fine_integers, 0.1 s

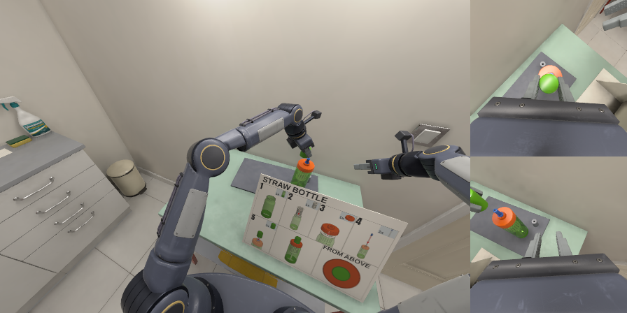R 575 -361 259, 64 23 -73, 34 -94 0, 30. L 621 -160 258, 24 -51 -83, -90 -43 0, 35. Base. Camera 55 18 685, 73 17 -67, 23 -97 0
57499,-36081,25875,-27729,-4853,-10916,3037,62125,-16001,25770,23168,-14538,7090,3471,0,0,0

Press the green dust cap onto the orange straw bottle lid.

57508,-36134,25854,-27730,-4855,-10916,3037,62487,-18038,25269,23179,-14538,7116,0,2,1,1
